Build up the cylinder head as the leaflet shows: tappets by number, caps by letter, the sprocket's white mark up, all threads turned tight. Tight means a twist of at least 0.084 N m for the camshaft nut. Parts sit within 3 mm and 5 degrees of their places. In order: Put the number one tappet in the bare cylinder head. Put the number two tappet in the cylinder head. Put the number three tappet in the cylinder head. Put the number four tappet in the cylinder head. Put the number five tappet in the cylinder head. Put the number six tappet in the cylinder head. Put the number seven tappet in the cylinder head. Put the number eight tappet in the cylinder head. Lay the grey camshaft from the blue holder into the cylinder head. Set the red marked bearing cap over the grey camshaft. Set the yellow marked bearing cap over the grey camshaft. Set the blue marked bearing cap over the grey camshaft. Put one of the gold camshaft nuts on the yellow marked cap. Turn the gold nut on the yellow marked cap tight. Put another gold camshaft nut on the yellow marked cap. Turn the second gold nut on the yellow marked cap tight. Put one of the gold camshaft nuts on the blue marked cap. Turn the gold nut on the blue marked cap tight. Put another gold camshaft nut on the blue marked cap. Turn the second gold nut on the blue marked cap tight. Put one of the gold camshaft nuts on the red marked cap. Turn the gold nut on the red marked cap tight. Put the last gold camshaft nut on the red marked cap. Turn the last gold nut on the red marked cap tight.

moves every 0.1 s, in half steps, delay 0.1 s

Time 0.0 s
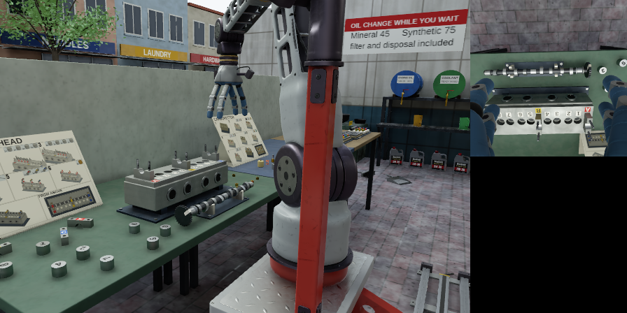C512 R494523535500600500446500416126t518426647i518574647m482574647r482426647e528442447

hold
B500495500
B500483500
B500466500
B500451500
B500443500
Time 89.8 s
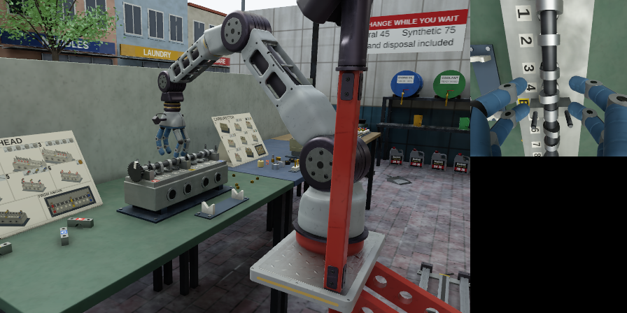C512 R443563564494600504416493554049t518467646i518532647m482533647r482467647e509464499

hold
hold
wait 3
R498502500
R498504500
hold
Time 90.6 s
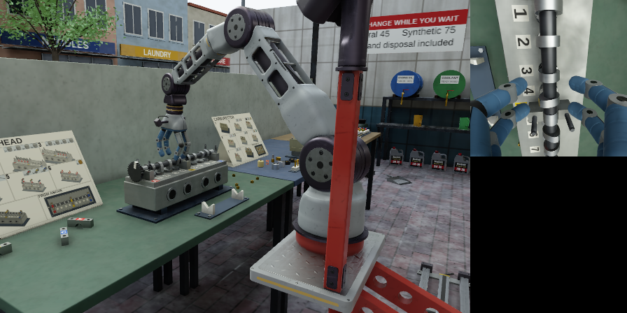C512 R443564564492600505416491554049t518467646i518532647m482533647r482467647e509464499

R500502500
hold
hold
R498516500
R494532501t500501500i500498500m500498500r500502500
R494540501t500505500i500495500m500494500r500506500
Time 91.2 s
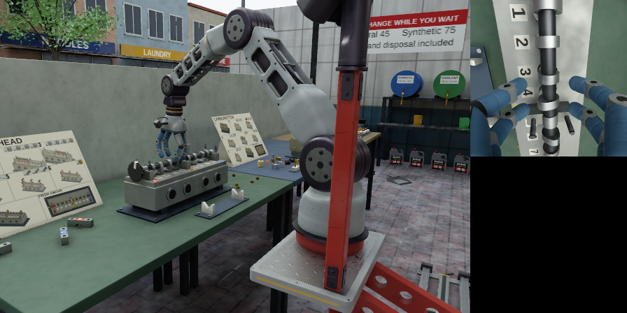C512 R442568565492600505416491554049t518467646i518532647m482533647r482467647e508466500

R496530500t500508500i500491500m500491500r500509500
R500516500t500511500i500489500m500489500r500511500
R500506500t500511500i500490500m500494500r500507500
Rt500505500i500495500m500494500r500506500
Rt500501500m500498499r500502499
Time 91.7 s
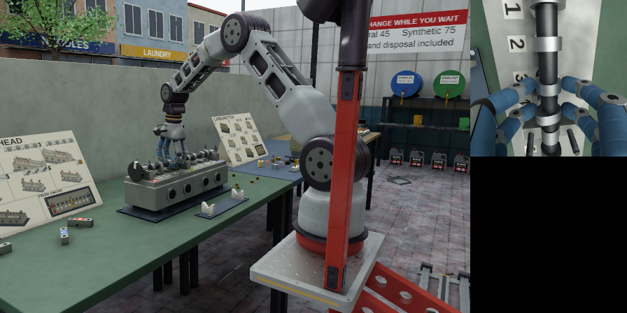C512 R442572565492600505416491554028t518478647i518522647m482522647r482478647e507467501

Rt500509497i500486495m500485495r500514495
Rt500518493i500474489m500474489r500525490
Rt500521491i500470486m500470486r500529487
R498498502498500496500t500519491i500473487m500472487r500527488
R498496502495500490500t500518492i500474488m500473488r500525489
R498496502490500485500t500518493m500474489
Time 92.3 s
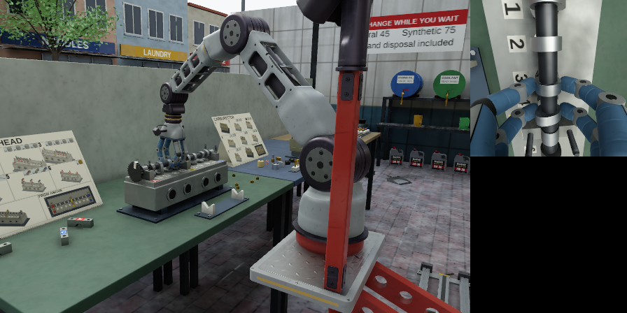C512 R442572565495600503416494554024t518480646i518520646m482520646r482480646e506469502

R498496502488500481500t500519492i500473488m500473488r500527488
R496496502488500481500
R498496502490500485500
R498496502495500490500
hold
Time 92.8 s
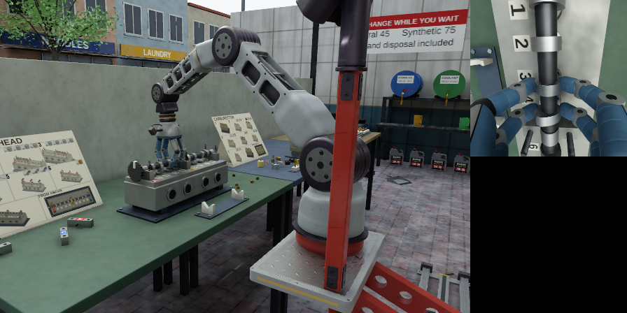C512 R442572565508599494416510554024t518480646i518520646m482520646r482480646e500476506

hold
Rt500515495i500479492m500479492r500521492
Rt500505499i500492498m500492498r500507498
Rt500499500i500500501m500500501r500499500
Ri500501500m500501500
Rt500500499
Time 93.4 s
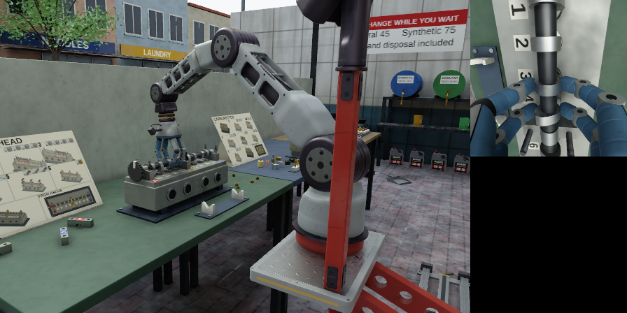C512 R442572565509599494416510554027t518477647i518521647m482521647r482478647e500476506

Rt500500499i500501499m500501499r500501499
Rt500498499i500503499m500503499r500499499
Rt500493500i500508500m500508500r500493500
Rt500490500i500511500m500511500r500488499
Rt500492501r500490500
Rm500505500r500495500
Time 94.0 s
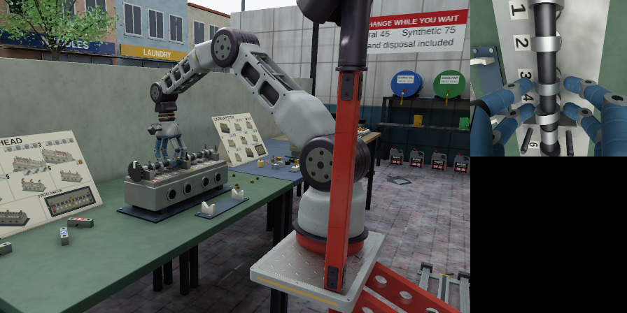C512 R442571565509599494416510554044t518469646i518530646m482530646r482470646e500476506

hold
R500496500
R498478500
R496460502
R496464502
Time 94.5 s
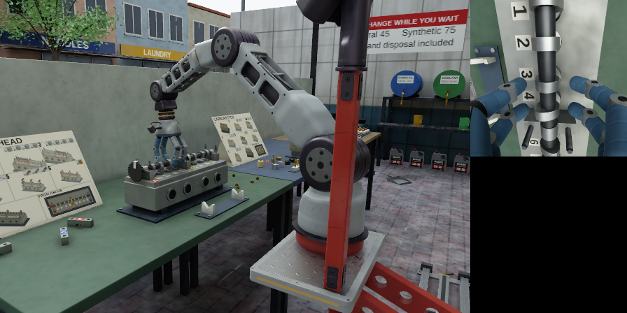C512 R441567565509599494416510554051t518467647i518533646m482533646r482467646e501475506

hold
hold
hold
R491480489500512500500t500497500i500504500m500504500r500496500
R477462476502528500500t500493500i500507500m500508500r500493500
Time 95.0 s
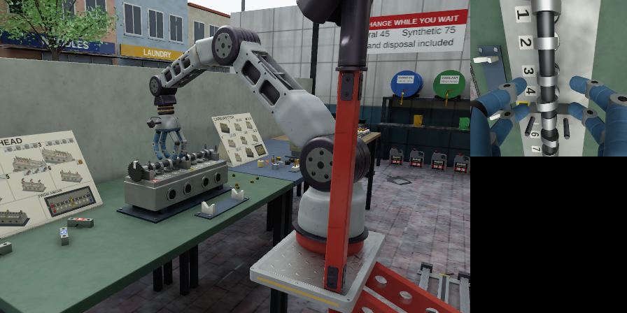C512 R441565565509599494418510556051t518466647i518534646m482533646r482466646e501475505

R457454458504552500500t500490500i500510500m500511500r500490500
R442468444506570497500t500489500i500512500m500512500r500489500
R430478431506584497500t500489500i500512500m500512500r500488500
R426486426506592495500t500490500i500511500m500510500r500489500
R425492424506596495500
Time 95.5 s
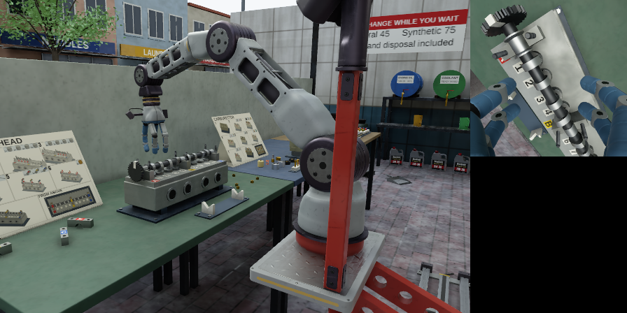C512 R426556551507600494465508593083t518450647i518549646m482549647r482451647e496474498

R423498422506596495500
R423498424503596494500
R424500426501596494500m500501500
R424498426501596494500
R423498424501596494500
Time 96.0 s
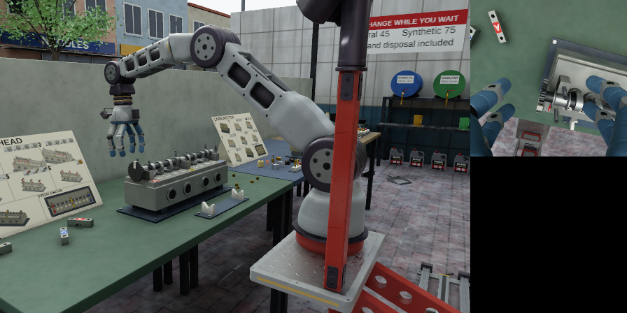C512 R407556531506599491545505589090t518447647i518553646m482553647r482447647e485479490

R423500424499596492500
R426504426497594492500
R426514426497594494500
R426526427497594494500
R432548433496586496500
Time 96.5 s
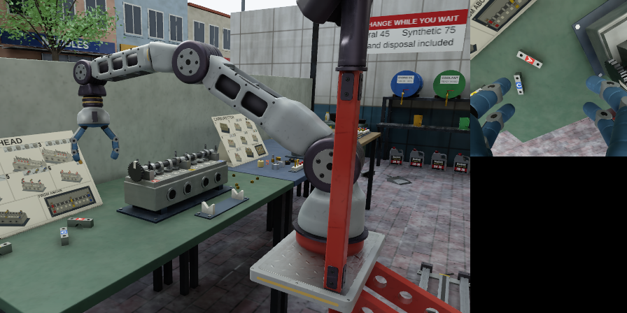C512 R388558512503599486596501528090t518447647i518553646m482553647r482447647e474490484

R444572444496572496500
R464596462496548498500
R478614478498528500500
R491618493
R498614496500504500500
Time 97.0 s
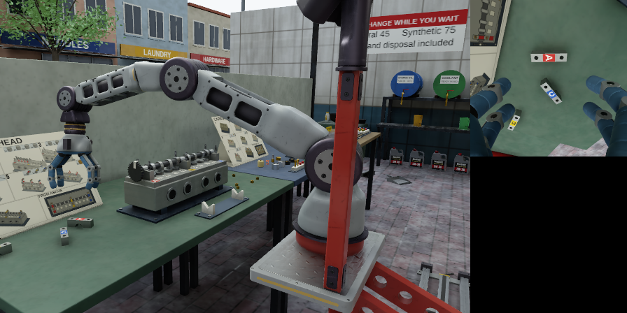C512 R379582503498599483599500490090t518447647i518553646m482553647r482447647e468500482

R500594500
R500570500
R500536500
hold
hold
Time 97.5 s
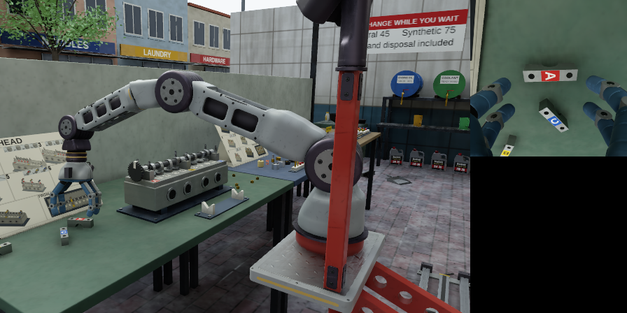C512 R379597503498599483599500489090t518447647i518553646m482553647r482447647e465506483

hold
hold
R502520498
R504538496t500502500i500498500m500498500r500502500
R504546496t500506500i500494500m500495500r500505500
R502534498t500509500i500491500m500491500r500509500
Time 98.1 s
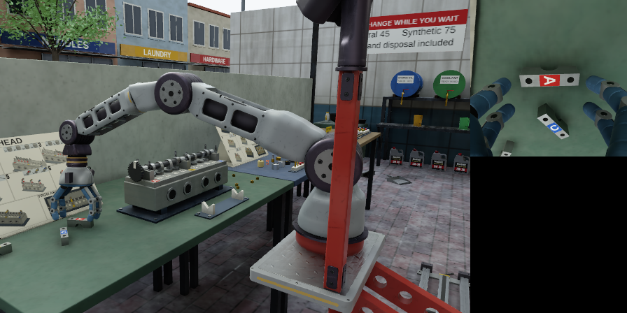C512 R380603502498599483599500490086t518449647i518551646m482551647r482449647e465508483

R500520500t500510500i500489500m500489500r500511500
Rt500508500i500488500m500488500r500512500
Rt500496500i500499500m500495500r500505500
Rt500493500m500495500r500505500
Rt500499500i500496500
